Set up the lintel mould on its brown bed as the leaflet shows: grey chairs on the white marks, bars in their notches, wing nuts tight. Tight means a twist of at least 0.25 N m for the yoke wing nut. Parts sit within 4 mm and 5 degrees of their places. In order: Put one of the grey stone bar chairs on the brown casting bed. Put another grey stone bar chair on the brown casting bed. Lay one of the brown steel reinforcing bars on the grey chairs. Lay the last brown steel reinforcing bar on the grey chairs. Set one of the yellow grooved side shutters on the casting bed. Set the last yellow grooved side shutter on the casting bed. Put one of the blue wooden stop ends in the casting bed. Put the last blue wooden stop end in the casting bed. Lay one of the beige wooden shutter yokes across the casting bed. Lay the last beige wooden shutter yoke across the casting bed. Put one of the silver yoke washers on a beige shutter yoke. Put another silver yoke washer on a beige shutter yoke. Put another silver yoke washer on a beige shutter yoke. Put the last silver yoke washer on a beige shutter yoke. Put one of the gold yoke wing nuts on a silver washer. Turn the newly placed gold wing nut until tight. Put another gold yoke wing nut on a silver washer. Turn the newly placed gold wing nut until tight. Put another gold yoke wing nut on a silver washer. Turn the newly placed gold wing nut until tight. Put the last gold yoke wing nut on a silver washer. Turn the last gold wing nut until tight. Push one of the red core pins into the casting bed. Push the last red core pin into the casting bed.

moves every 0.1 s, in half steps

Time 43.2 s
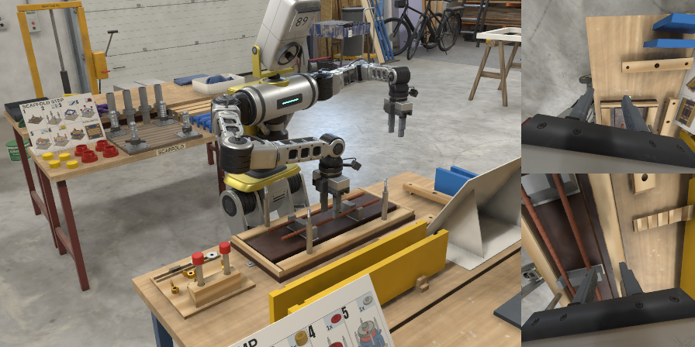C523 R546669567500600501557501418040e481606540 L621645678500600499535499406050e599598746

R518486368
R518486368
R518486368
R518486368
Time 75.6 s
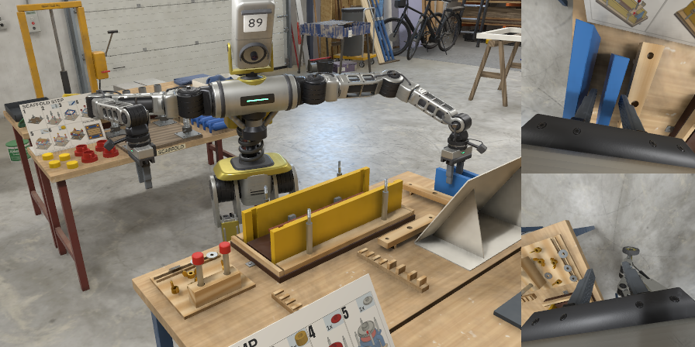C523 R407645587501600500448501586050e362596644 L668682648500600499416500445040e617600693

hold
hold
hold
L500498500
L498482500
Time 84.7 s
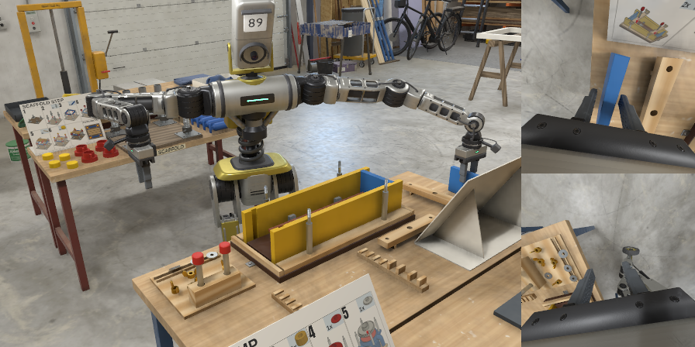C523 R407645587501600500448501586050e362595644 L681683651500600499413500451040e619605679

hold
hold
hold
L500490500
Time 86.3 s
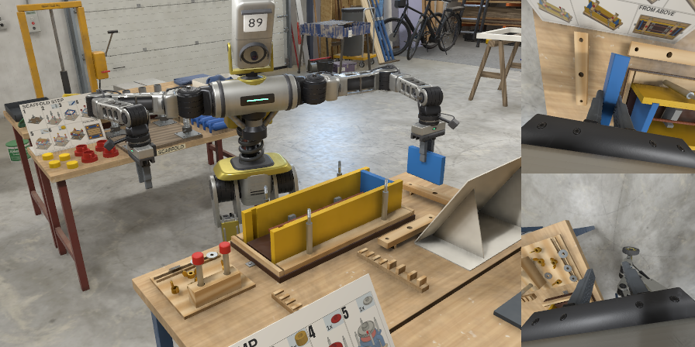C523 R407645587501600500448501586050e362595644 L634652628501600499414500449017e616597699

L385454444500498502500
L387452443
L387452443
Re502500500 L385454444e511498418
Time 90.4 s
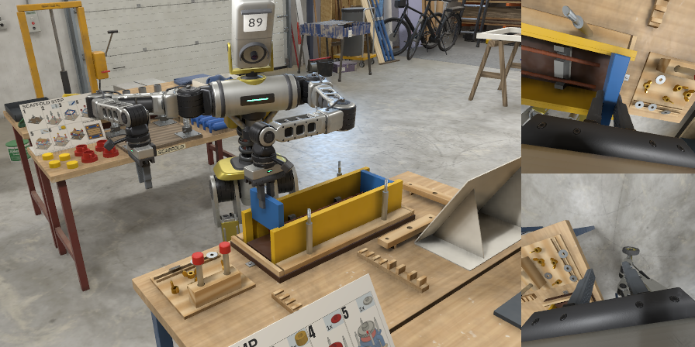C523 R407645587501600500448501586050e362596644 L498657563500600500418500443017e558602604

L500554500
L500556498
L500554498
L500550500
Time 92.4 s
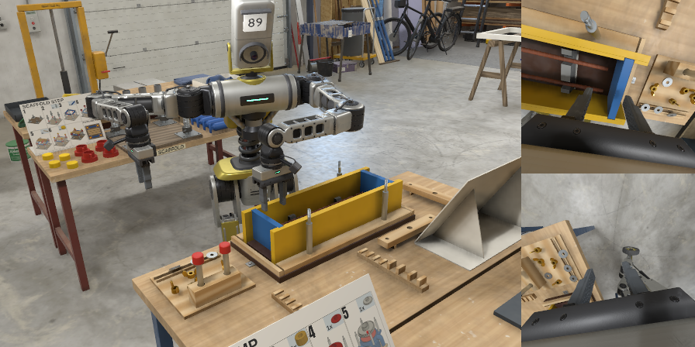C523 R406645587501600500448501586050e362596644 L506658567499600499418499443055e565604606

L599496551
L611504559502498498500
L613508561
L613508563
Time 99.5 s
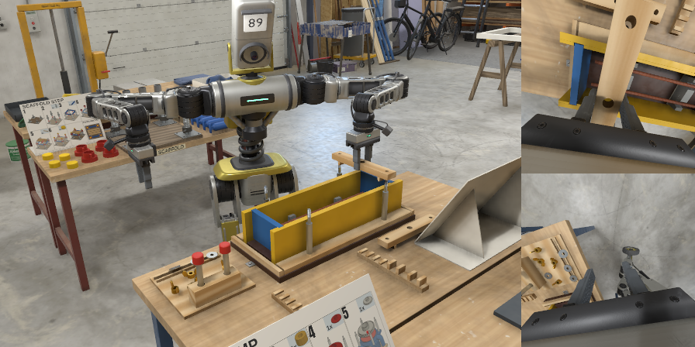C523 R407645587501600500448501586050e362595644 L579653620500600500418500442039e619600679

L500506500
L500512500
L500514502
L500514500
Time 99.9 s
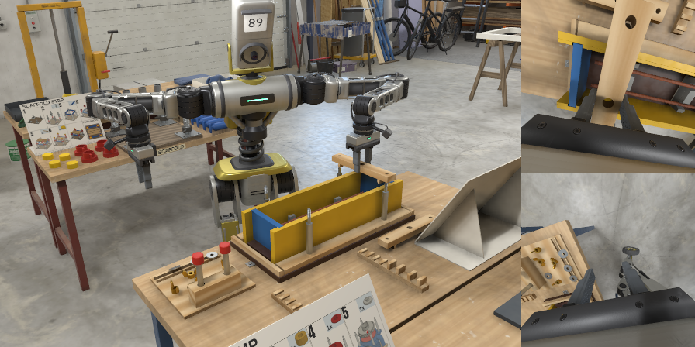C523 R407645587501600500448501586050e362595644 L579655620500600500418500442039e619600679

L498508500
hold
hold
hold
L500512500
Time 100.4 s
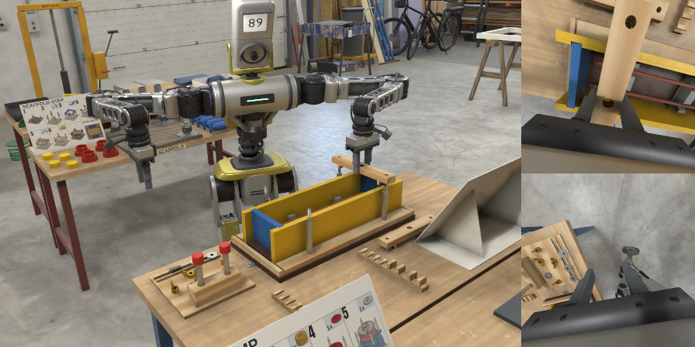C523 R407645587501600500448501586050e362595644 L579656620500600500418500442039e619601679

L500526500
L500536500
L502538500
L500532500e502498498
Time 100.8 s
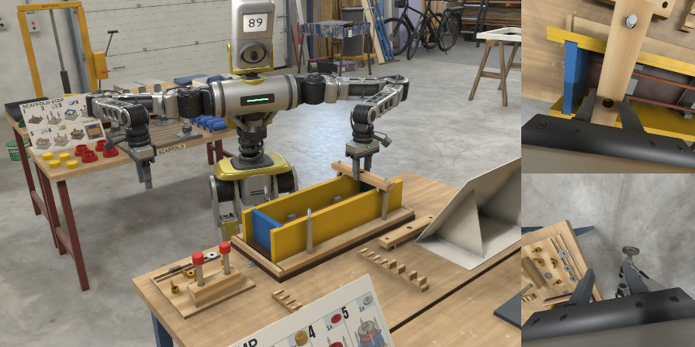C523 R407645587501600500448501586050e362595644 L579663620500600500418500442039e619602679

L500522500
hold
hold
hold
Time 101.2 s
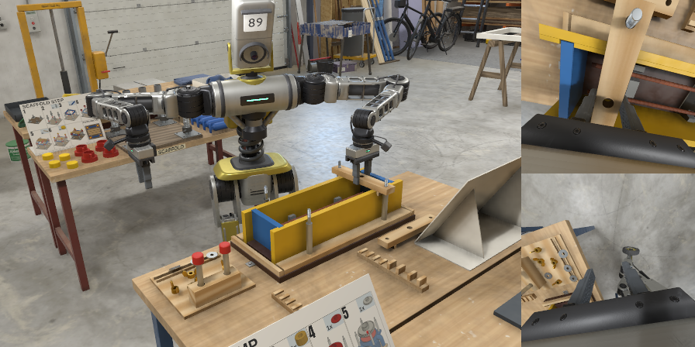C523 R407645587501600500448501586050e362595644 L579666620500600500418500442039e619602679

L500502500500500500515
hold
hold
hold
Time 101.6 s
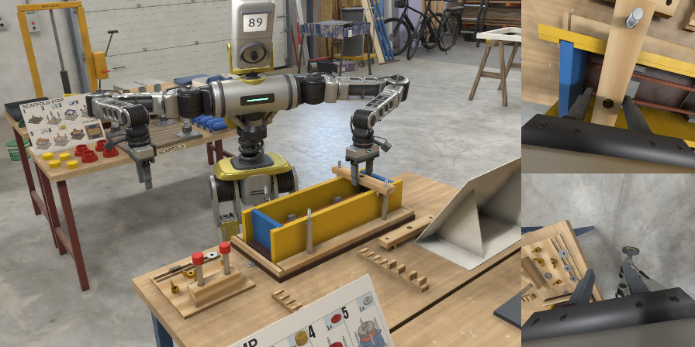C523 R407645587501600500448501586050e362595644 L579666620500600500418500442054e619602679

L500490500
L500470502
L504448496500494500500
L512434486500482500500
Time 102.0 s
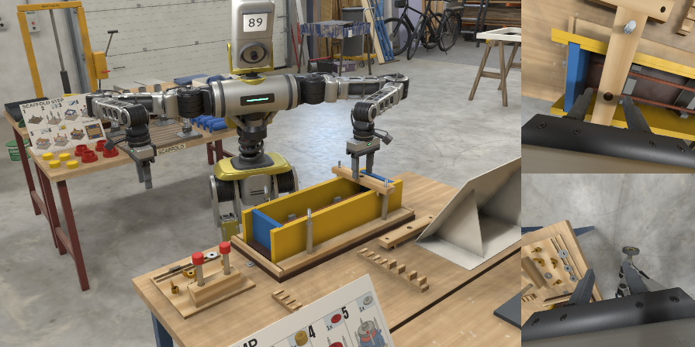C523 R407645587501600500448501586050e362595644 L579658619500600500420500439054e619600679

L526444472500464500500
L539470455500444500500
L553490441500426500500
L563496431500414500500
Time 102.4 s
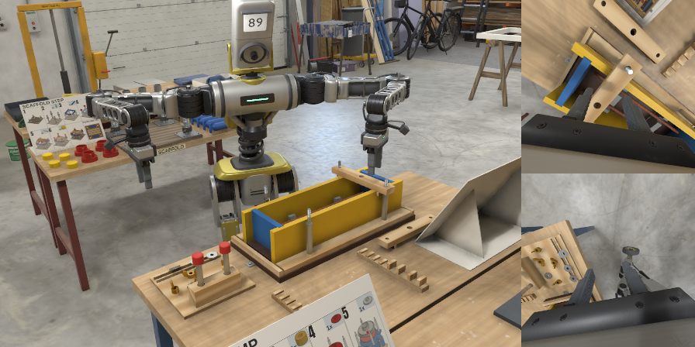C523 R407645587501600500448501586050e362595644 L589652609500600500456500410054e619600675

L567502425500406500500
L569508423500404500500e497500452
L567518427498410498500
L559524435498418498500
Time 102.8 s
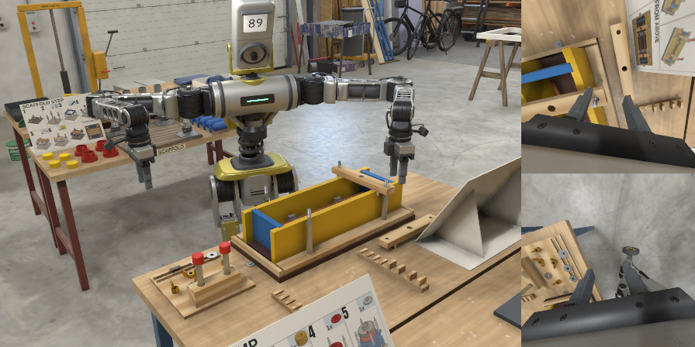C523 R407645587501600500448501586050e362596644 L601653594500600500515500401054e618600665

L549548447500432498500
L537584458500448498500
L526610470498464498500
L516618482498478500500
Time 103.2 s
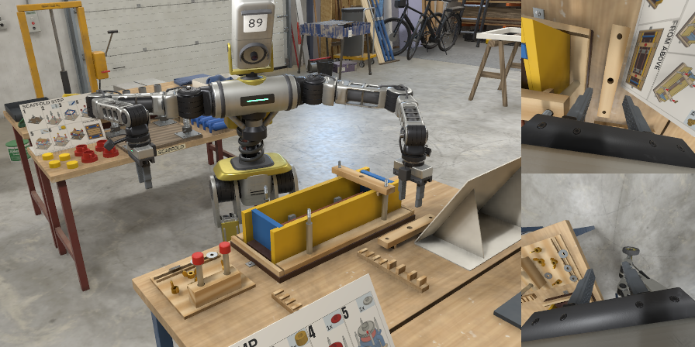C523 R407645587501600500448501586050e362596644 L610672584500600500555500417054e616606656

L510604492498488500500
L504578498
L500546500
L500518500
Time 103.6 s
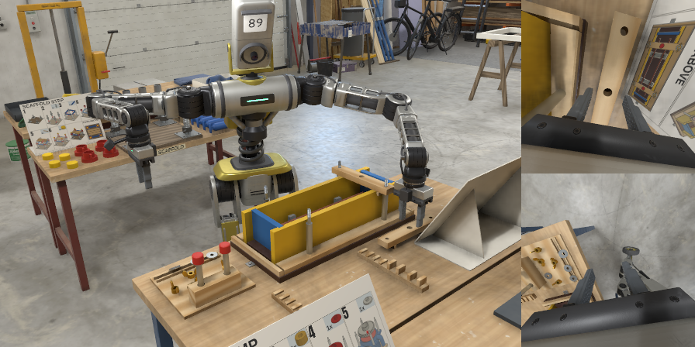C523 R407645587501600500448501586050e362596644 L611687584500600499558500419054e614612653

hold
hold
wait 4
L498512500
L498526500502502500500
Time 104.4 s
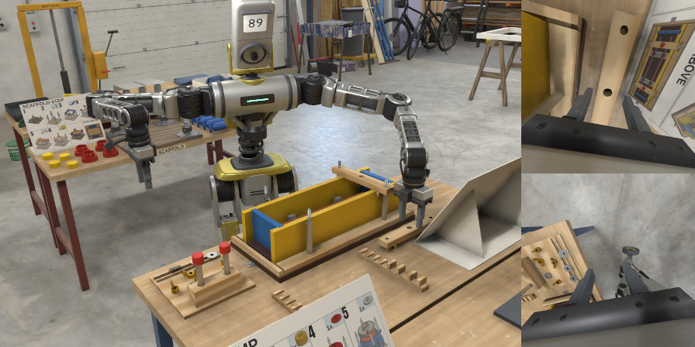C523 R407645587501600500448501586050e362596644 L611687584500600499558499418054e614612653

L498536500
L500536500
L500530500
L500522500
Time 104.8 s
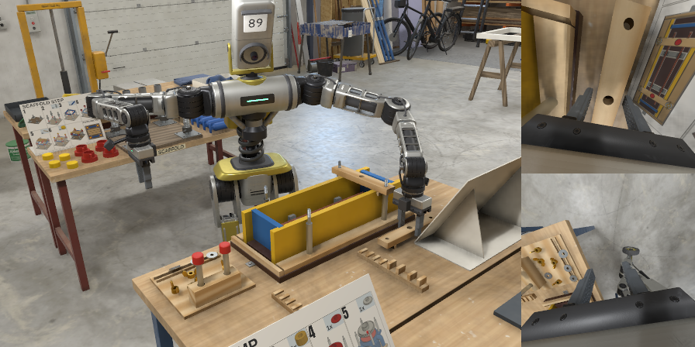C523 R407645587501600500448501586050e362596644 L610695584500600500557500418054e612615651

L500510500
hold
hold
hold
L500500500500500500460
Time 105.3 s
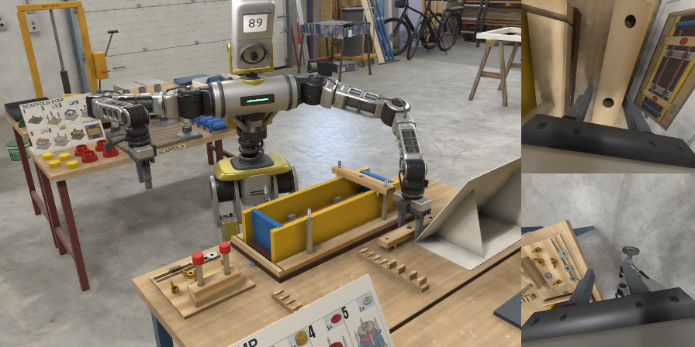C523 R407645587501600500448501586050e362596644 L610696584500600500557500418054e612616651

L500500500500500500460
L500500500500500500460
L500500500500500500490
L500498500500500500490
L500484500500500500490
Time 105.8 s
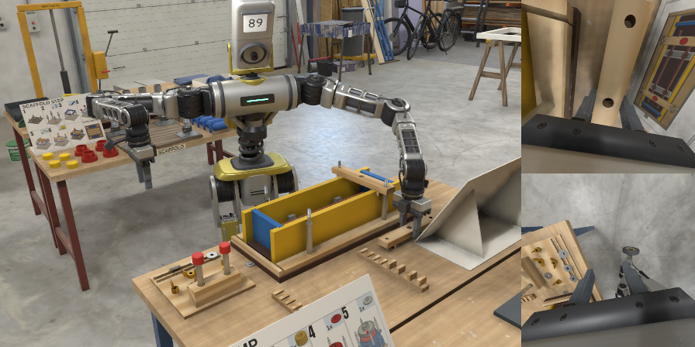C523 R407645587501600500448501586050e362596644 L610696584500600500557500418039e612616651

L500462500
L500436500
L498416498e510464510
L486398498500506500500e510458510
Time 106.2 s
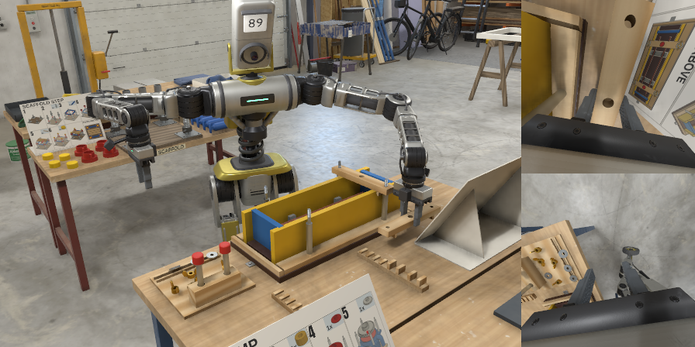C523 R407645587501600500448501586050e362595644 L610684584500600500557500418039e614611654

L468388496500514500500
L446390495500524500500
L426402491502534500500
L404428489502544500500
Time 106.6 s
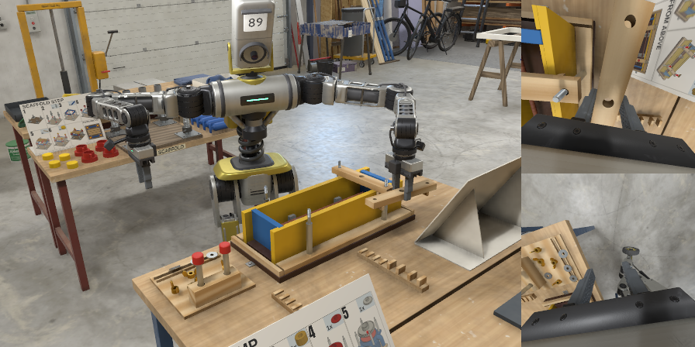C523 R407645587501600500448501586050e362595644 L602663583501600499546499411039e615603653

L386452488502552500500
L378468486500556500500
L376476486500558502500e471492438
L376480486500558502500e467488436
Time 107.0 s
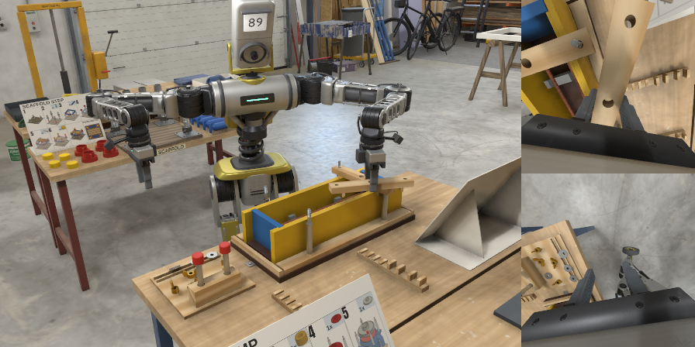C523 R407645587501600500448501586050e362595644 L574652580501600500503500400039e610602642

L376480486500558500500
L376478486500558500500
L376478486500558500500
L376480486500556500500
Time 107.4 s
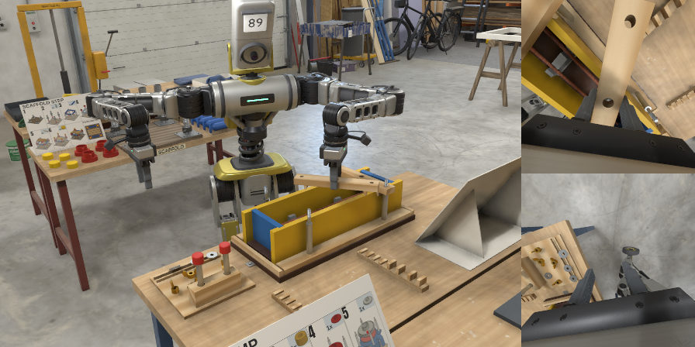C523 R407645587501600500448501586050e362595644 L551649578501600500465500406039e599600626

L376480486500556502500
L380480488500556502500
L390486487500552500500
L414506489500540500500
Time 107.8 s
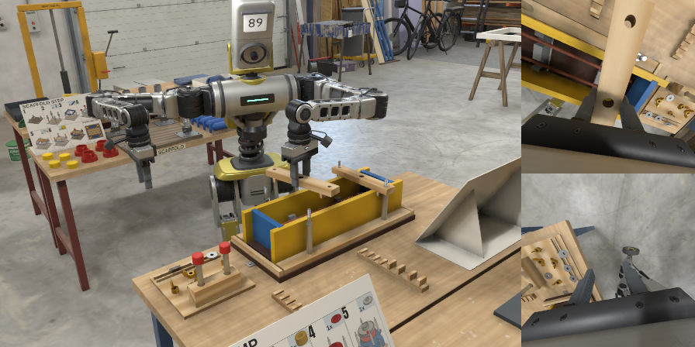C523 R407645587501600500448501586050e362595644 L522644575501600500427501432039e582598613

L440528493500528500500
L468542496500514502500
L488540498498504502500
L500526502
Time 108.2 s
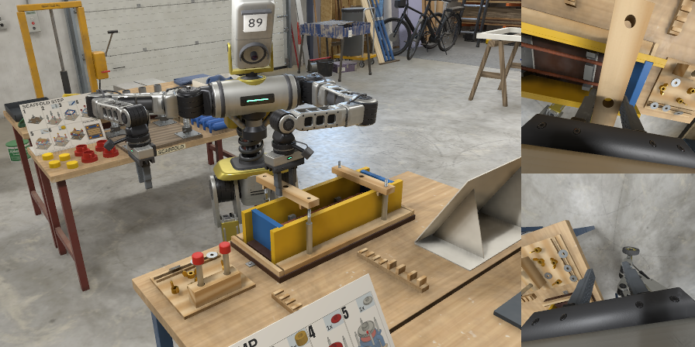C523 R407645587501600500448501586050e362595644 L513652574500600500418500442039e575601609

L502508500
hold
hold
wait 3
L500504502
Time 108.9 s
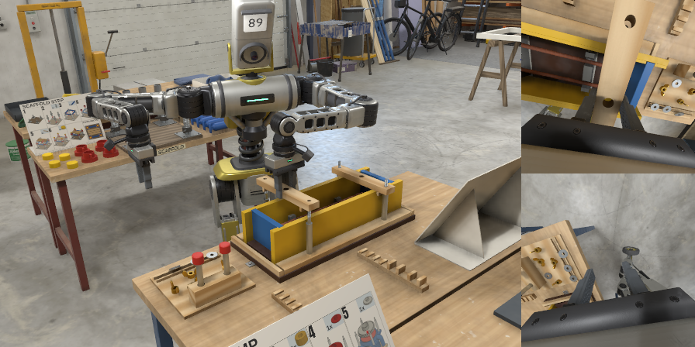C523 R407645587501600500448501586050e362595644 L513653574500600499418500442039e576602610

L500510502500502500500
L500514502
L500514500
hold
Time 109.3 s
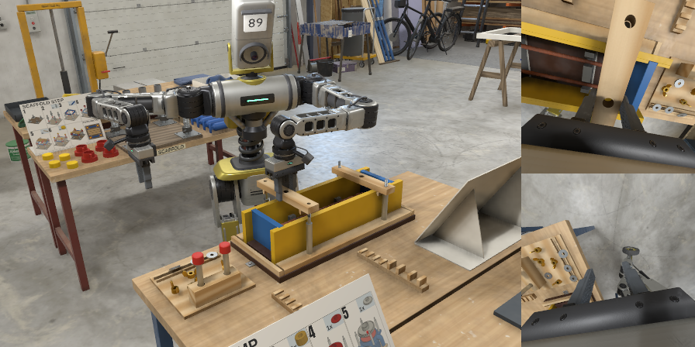C523 R407645587501600500448501586050e362595644 L513655574500600499418500443039e576603610

hold
hold
L500512500
L500526500
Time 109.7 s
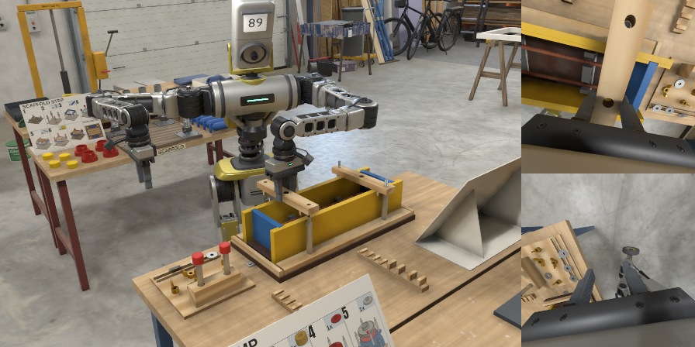C523 R407645587501600500448501586050e362595644 L513656574500600499418500443039e576604610

L500536500
L498538500
L498532500
L500522502
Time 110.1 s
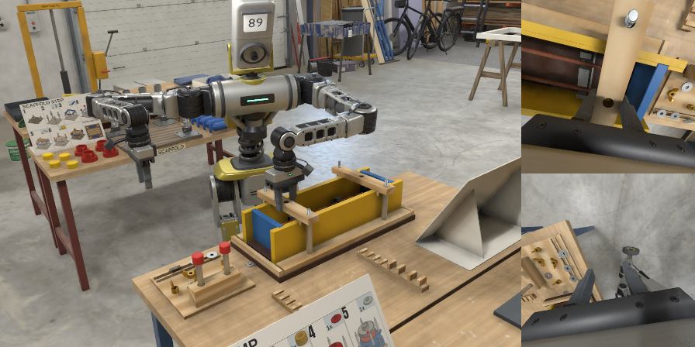C523 R407645587501600500448501586050e362595644 L513664574500600500418500443039e575608610

L500510500
hold
hold
R506512488496488504500 L500502500500500500515
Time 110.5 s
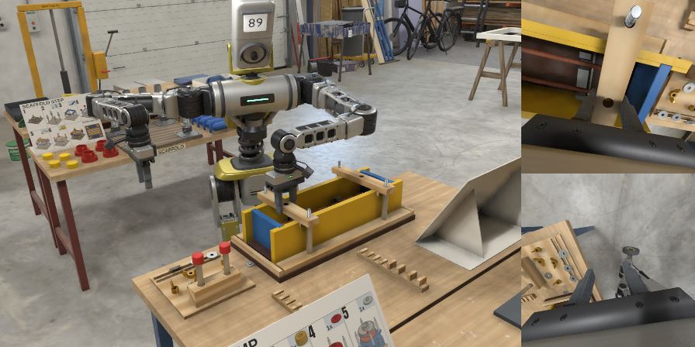C523 R407645587501600499448501585050e362595644 L513666574500600499418500443039e575608610

R514528472492472506495 L500498500
R523550450486454510500 L500482500
R531566434478438512500 L502458502
R539576421472424512500 L510440508500496500500
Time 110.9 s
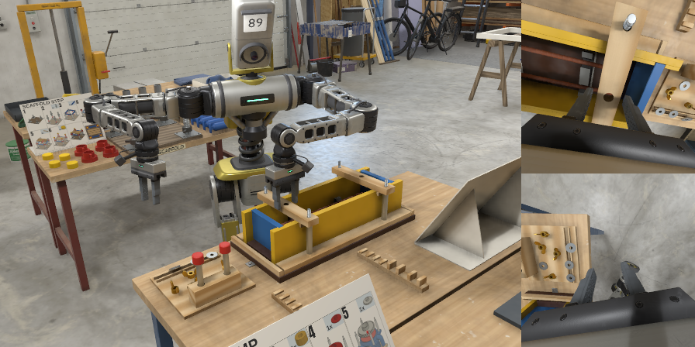C523 R412657575496599486419504559045e364597635 L513660574500600499418500443054e576606610

R545582415468418508500 L526434518502492500496
R551584411466416502500 L554448537500482500500
R553584413464416498500 L581472557500472500500
R551578419466420494500 L599486569500466500500
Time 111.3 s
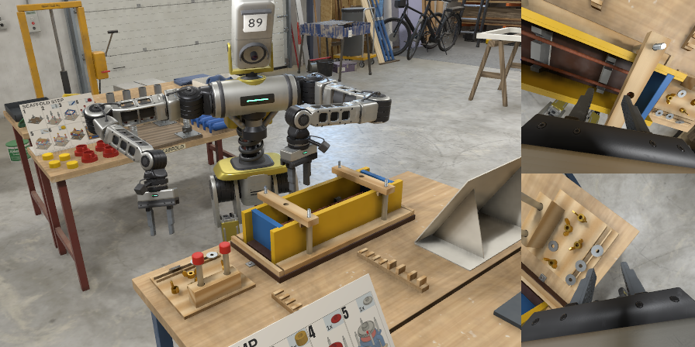C523 R423675556510593464401510500045e367601624 L527650583500600499428499431050e587601616

R547570429470428492500 L607492575502462500500e601490589
R535552446478446492500e516518468 L611492579502462500500
R522534466486464492500 L611492581502462500500
R510512480490482496500 L611492581502460500500
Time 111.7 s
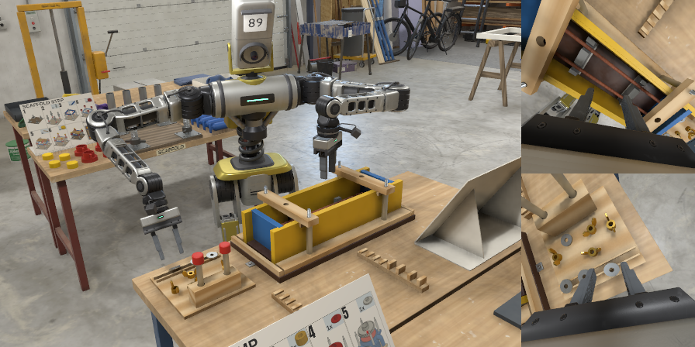C523 R429685546529586458408513463045e370606618 L550648600500600499450499413050e608599638

L611494579502460500500
L611492579502462500500
L611492579502462500500
R500500500 L611492579500462500500
